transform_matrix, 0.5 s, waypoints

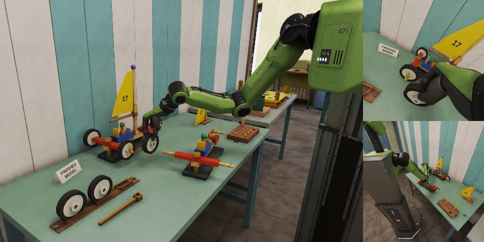R 520 -413 135, 8 2 -100, 54 -84 3, 7, tips 15 36 124, 23 58 125, 7 58 125, -10 43 55. Base. Camera 752 464 493, -37 -88 -31, -93 37 3
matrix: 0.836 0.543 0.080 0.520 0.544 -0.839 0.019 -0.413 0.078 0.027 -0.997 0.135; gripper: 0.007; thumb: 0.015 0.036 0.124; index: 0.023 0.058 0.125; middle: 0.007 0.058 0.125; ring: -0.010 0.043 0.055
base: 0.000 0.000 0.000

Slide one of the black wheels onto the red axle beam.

matrix: 0.836 0.543 0.079 0.521 0.544 -0.839 0.019 -0.412 0.077 0.027 -0.997 0.135; gripper: 0.000; thumb: 0.017 0.055 0.117; index: 0.022 0.047 0.122; middle: 0.006 0.048 0.121; ring: -0.010 0.042 0.056
base: -0.005 0.000 -0.045
